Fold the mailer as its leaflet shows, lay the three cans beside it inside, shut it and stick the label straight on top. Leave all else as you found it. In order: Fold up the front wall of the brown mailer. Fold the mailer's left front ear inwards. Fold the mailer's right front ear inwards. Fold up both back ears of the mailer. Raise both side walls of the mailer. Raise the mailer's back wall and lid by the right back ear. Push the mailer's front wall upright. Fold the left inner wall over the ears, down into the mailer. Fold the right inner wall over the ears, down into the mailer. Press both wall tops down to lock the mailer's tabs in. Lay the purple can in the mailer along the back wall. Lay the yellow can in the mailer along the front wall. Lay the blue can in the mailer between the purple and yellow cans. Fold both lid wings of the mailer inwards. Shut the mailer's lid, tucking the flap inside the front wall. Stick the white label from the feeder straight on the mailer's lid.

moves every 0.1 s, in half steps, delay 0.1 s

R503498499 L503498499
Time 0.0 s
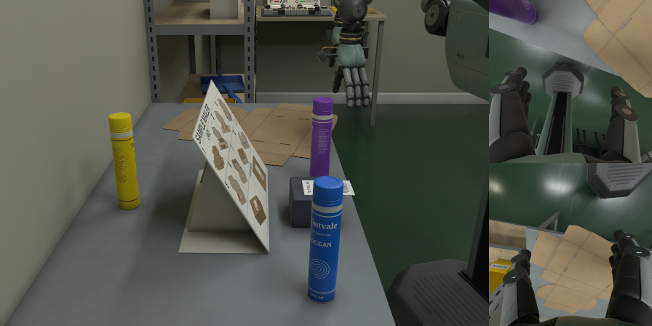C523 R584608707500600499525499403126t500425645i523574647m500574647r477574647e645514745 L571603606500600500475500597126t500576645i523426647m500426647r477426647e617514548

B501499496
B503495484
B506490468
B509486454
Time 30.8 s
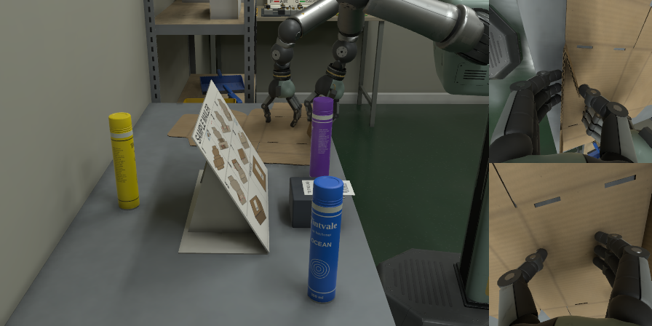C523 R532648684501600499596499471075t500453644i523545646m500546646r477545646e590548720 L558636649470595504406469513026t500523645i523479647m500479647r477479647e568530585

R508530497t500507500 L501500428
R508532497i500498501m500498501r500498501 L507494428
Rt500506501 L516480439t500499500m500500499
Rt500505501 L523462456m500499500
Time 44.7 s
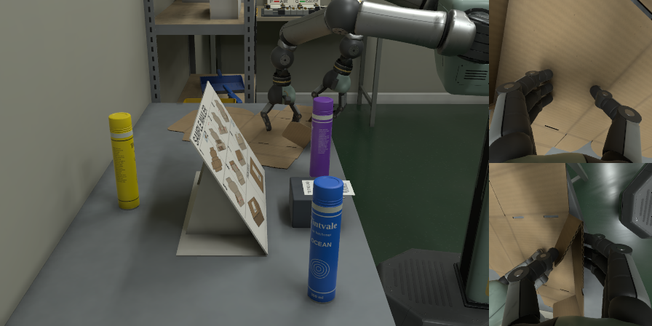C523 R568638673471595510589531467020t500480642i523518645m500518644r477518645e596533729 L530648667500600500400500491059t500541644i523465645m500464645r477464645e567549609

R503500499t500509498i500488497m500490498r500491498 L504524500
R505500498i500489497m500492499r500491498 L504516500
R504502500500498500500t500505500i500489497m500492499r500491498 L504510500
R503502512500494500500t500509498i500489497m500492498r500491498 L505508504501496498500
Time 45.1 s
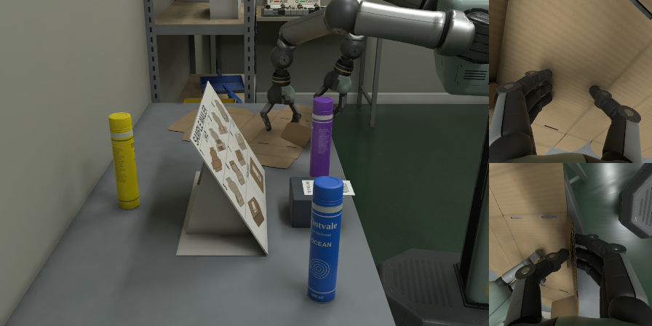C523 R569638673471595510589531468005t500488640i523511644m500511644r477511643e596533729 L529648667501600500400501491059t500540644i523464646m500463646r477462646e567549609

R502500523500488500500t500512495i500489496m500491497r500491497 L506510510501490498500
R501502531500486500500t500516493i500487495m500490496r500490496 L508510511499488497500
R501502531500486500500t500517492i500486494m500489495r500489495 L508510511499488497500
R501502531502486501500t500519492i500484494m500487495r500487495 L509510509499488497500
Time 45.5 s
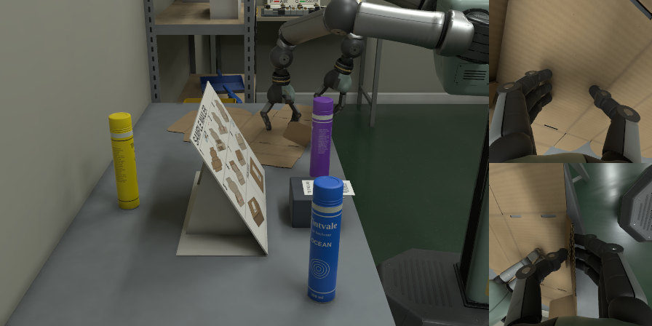C523 R569638678470595508592531475004t500488641i523510645m500510644r477510644e599533736 L530648670501600500401501485059t500540644i523463646m500463646r477462646e567550611

R501502527502486501500m500486494 L507510508501490498500
R501502516 L507510503501494498500
hold
hold
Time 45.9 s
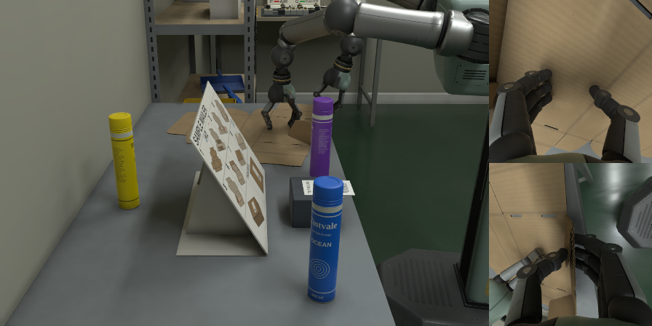C523 R569638682469595506593532482004t500488642i523510646m500510644r477509645e601533741 L530648671500600501402500478059t500540644i523463646m500463646r477462646e567550612

R499502502t500514494i500487495m500489495r500490496 L504520497
R496502503t500505498i500496499m500496499r500497499 L503528499
Rt500499500i500501500m500501500r500501500 L503530499
hold
R495502502t500499500
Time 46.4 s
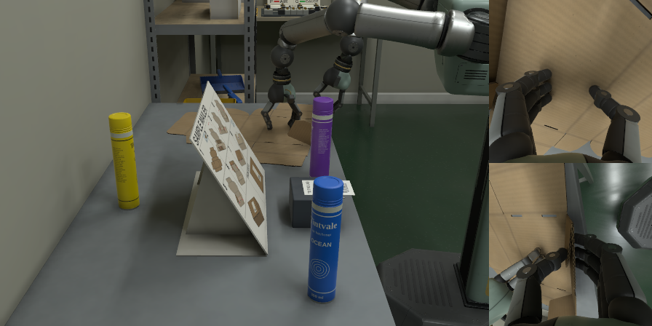C523 R569637682469595506593532482007t500487642i523512646m500511645r477511645e601534741 L530648671500600501402500478059t500539644i523463646m500462646r477461646e567551613

R492502503t500499500i500501500m500501500r500501500
R492500503t500497500i500503500m500503500r500503500
R493500501t500491501i500510499m500510500r500511500
R491498500t500483503i500516500m500516501r500517501
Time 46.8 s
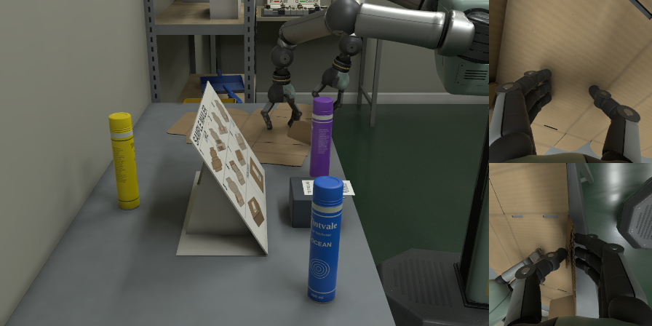C523 R568638683469595506593532482011t500485642i523514646m500514645r477513645e601534741 L530648671500600501402500478059t500539644i523462646m500462646r477461646e567551613

R492498503t500480502i500515500m500514501
R497494516498502499500t500481502i500508501m500508501r500508501
R501492531498504499500t500491501
R505492540500504500500t500500501
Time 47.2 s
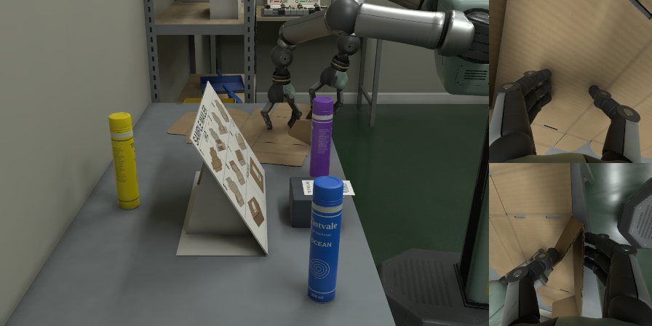C523 R567636685469595506593531481045t500465645i523529646m500528646r477528646e603534745 L530648671500600501402500478059t500539644i523462646m500462646r477461646e567551613

R508496544t500504500e525492532
R510496545501502498500t500503500
R514490546t500505500 L504528500
R520474536t500508498i500496499m500496499r500496499 L504520500
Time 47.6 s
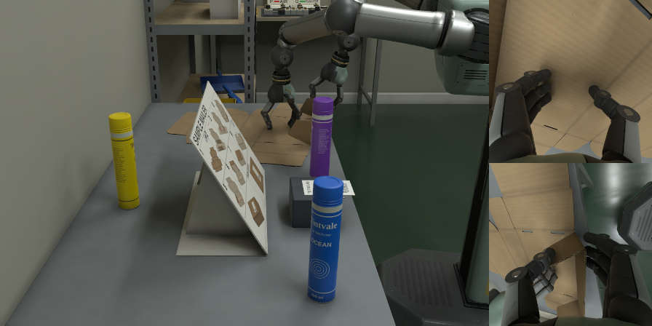C523 R569635695470595507593531479044t500467645i523528647m500528646r477528646e610532753 L530648671500600501402500478059t500539644i523462646m500462646r477461646e567551613

R527456522t500516496i500491498m500491498r500492498 L504508500
R530444507t500517495i500489498m500490498r500490498 L504484500
R529444500t500497501i500503501m500503501r500503501 L504464500e504476502
R520462496 L504464497i500499500e504476502
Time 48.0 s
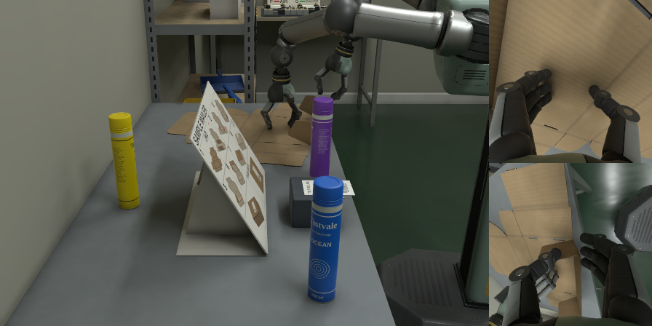C523 R574626699470595507593531479022t500481642i523520645m500520645r477521645e617526757 L530646672501600500402501479060t500539645i523463646m500462646r477462646e568548612

R511486496
R504500497500500500500
Rr500501500
hold
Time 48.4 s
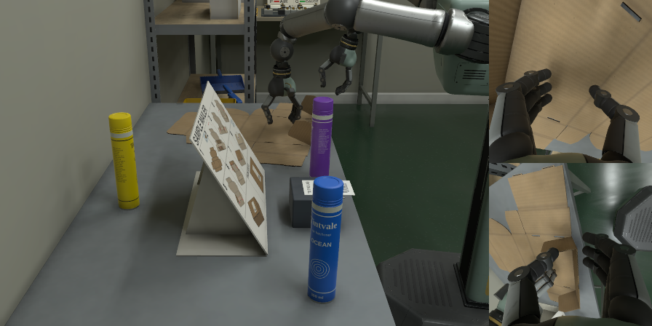C523 R576623699470595507593531479038t500471645i523528647m500527646r477528647e618525758 L530643672501600501402501478060t500540645i523462646m500462646r477462646e568546612

hold
R504498495 L504496495
R505498494 L504496495
hold
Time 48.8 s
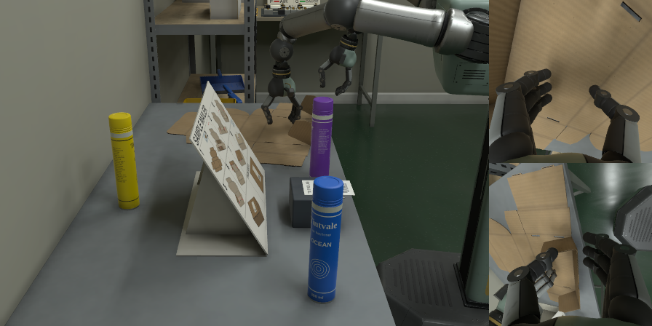C523 R576623699470595507593531479039t500471645i523528647m500527646r477528647e618525757 L530642671501600500402501479060t500540645i523462646m500462646r477462646e568546611

hold
hold
R467492509494520488500t500503500i500497500m500497500r500497500 L486482473498504504500t500497500i500503500m500503500r500503500
R432486519488542479500t500506500i500493500m500494500r500493500 L468464447498506508500t500493500i500507500m500506500r500507500
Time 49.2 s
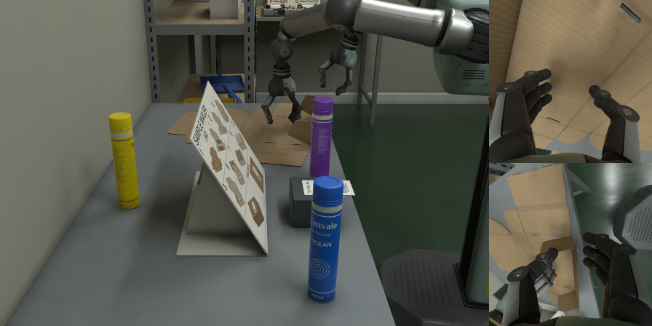C523 R574622699473596507592528473039t500471645i523528647m500527646r477528647e617525757 L529641670500600500402500480059t500539645i523462646m500463646r477462646e567545610

R403484527483558470500t500509500i500490500m500490500r500490500e473502472 L449454425502500510500t500490500i500510500m500510500r500510500
R392486533480566466500t500502500i500499500m500499500r500499500e466486451 L442456413504486506500t500488500i500511500m500511500r500511500
R390492541477572474500t500509498i500495499m500496499r500496499e463502456 L438464407509460495500t500488500i500511500m500512500r500512500
R402504549475574482500t500501500i500498500m500499500r500498500e465532477 L441480410516438485500t500488500i500511500m500512500r500511500
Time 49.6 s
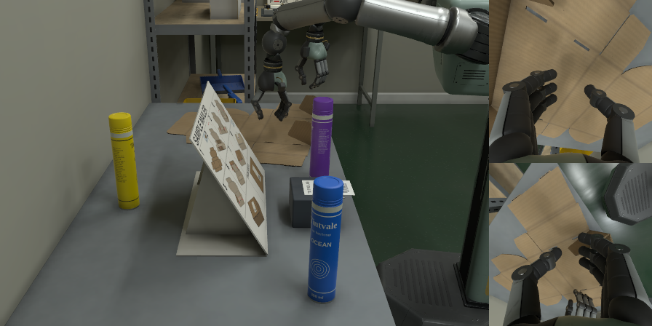C523 R552620707498600499572501430027t500477644i523521647m500521646r477522647e611525750 L517632652497600503406498467037t500528645i523474646m500474646r477474646e566540595

R413518558475576488500t500504500i500495500m500496500r500495500 L444490416518428480500t500494500i500504500m500504500r500504500
R416526564474578490500t500503501m500496500r500496500 L446490417519424478500t500491497i500504499m500504499r500504499
R422528563475578493500t500504499i500497499m500498499 L449492421519424478500t500499500i500501500m500501500r500501500e494528466
R425528560476576495500t500516494i500491497m500492497r500492497 L452494420519426478500t500497500i500504500m500504500r500504500e497520470
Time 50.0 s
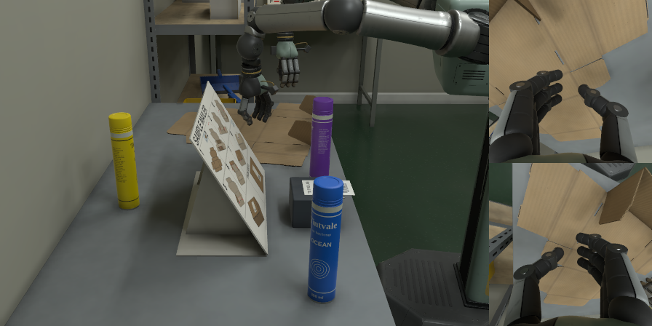C523 R533625719501598479522479405018t500481644i523517647m500517646r477517646e605537749 L504630635507598519439519423022t500520644i523480646m500480646r477480646e564545584

R430526555478572496500t500501500i500499500m500499500r500499500 L455494421518430480500t500498501i500503501
R441522545482560496500t500504499i500498500m500498500r500498500 L462494436517440484500i500504501
R468510525490534498500t500494503i500503502m500502502r500503502 L480496464509464491500t500491497i500504499m500504499r500504499
Rr500502501 Lt500499500i500501500m500500501r500500501
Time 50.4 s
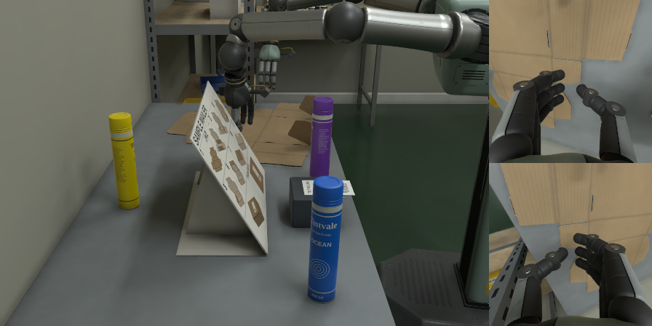C523 R520630729493594467480466408011t500486643i523514646m500515646r477514646e601547747 L495629621508594533479534408016t500517644i523484647m500484646r477483646e563550578

R503498499 L504496500t500496499i500503499m500502500r500502500
Ri500501500 Lt500503502i500500501m500499501r500500501
hold
hold
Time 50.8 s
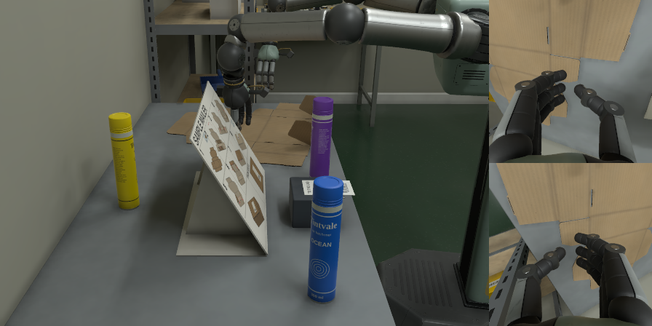C523 R520630729493594467479466408015t500483645i523516647m500516647r477516647e601547747 L495629622508594533479534408014t500516645i523485647m500484647r477484647e563550579

hold
L506500501t500501500
L508500502
hold
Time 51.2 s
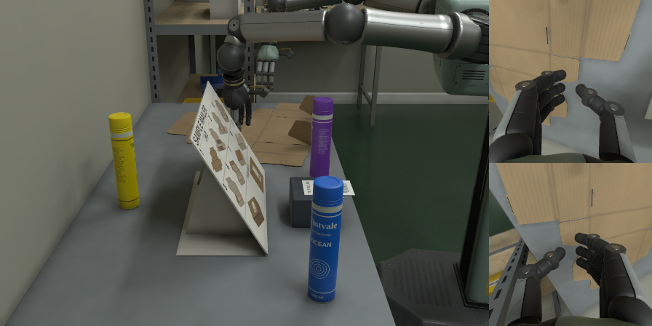C523 R520630729493594467480466408015t500483645i523516647m500516647r477516647e601547747 L495629622508594533479534408016t500518645i523484647m500484647r477484647e563550579

hold
hold
R502530496 L506530505
R502560492 L507560512
R500570491 L507572514
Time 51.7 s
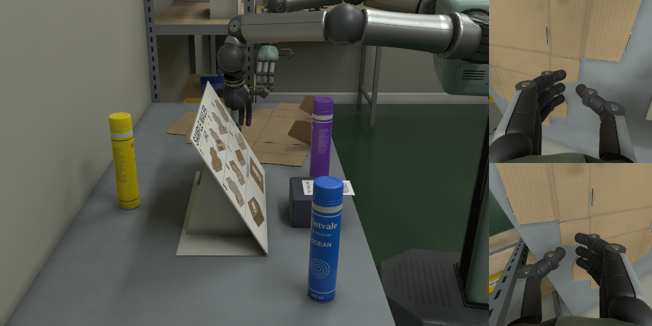C523 R520634728493594467480466408015t500483645i523516647m500516647r477516647e600551746 L496634623508594533479534408016t500518645i523484647m500484647r477484647e563554579

R499558493 L506558512
R503546495 L508546506
R505534494 L506534505
R502518490 L507518508
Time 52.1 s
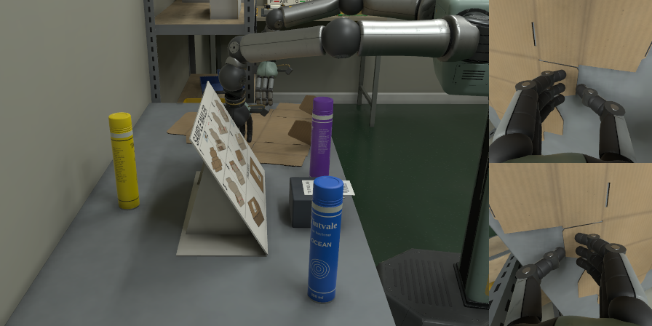C523 R519646727493594467480466408015t500483645i523516647m500516647r477516647e599557745 L496646625508594533479534408016t500518645i523484647m500484647r477484647e563560580

R501506485 L508504515
R499502479 L509502518
R499502479t500498501 L508502517
R500504482 L507504514
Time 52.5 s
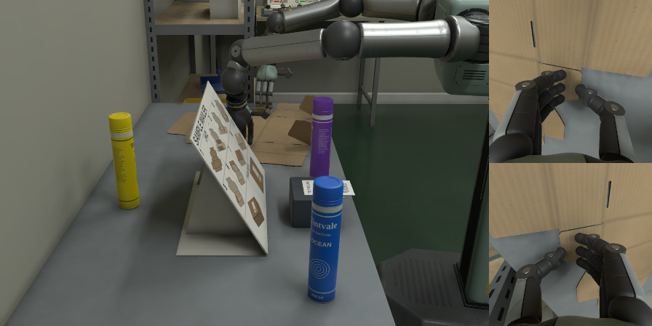C523 R518647724492594467479467408016t500482644i523516647m500516647r477516647e598558744 L497647627507594533479533408016t500518645i523484647m500484647r477484647e562560581

R502506487 L506506510
hold
Lt500498500
R502506490t500502501 L506506507t500497500
R502496490 L506496507
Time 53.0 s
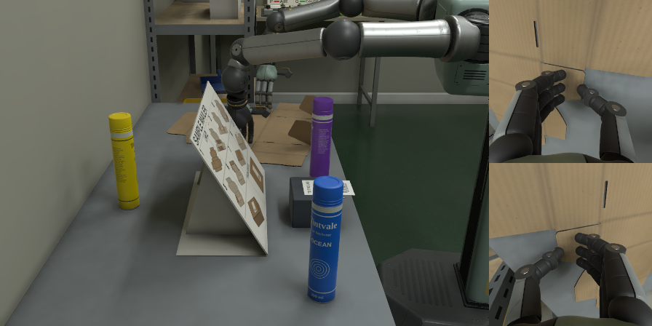C523 R518647724492594468479467408018t500480645i523516647m500516647r477516647e598557744 L497646628507594532479533408018t500520645i523484647m500484647r477484647e562560582

R501484489496500500500t500503500 L507484508
R501474489495500502500 L507472508505500498500t500495500
R502462487495500502500t500506499 L507460508507500499500t500494499
R503456484490500502500t500508498 L509454513510500498500t500492498
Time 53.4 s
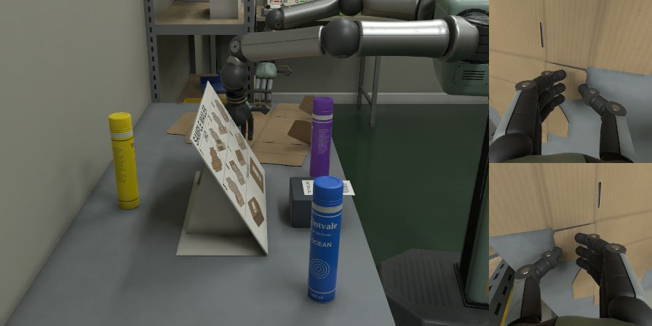C523 R518643723492594467479466408021t500477647i523516647m500516647r477516647e598556745 L497643629508594534480534408021t500522647i523484647m500484647r477484647e563559581

R501454478488498503500t500509498 L511456519512500499500t500491497
R499458473488498503500t500510497 L510458525512502497500t500490497
R497464468488500503500t500511496 L512464530512502497500t500489497
R496470461486500502500t500512496 L514470535512500497500t500489497
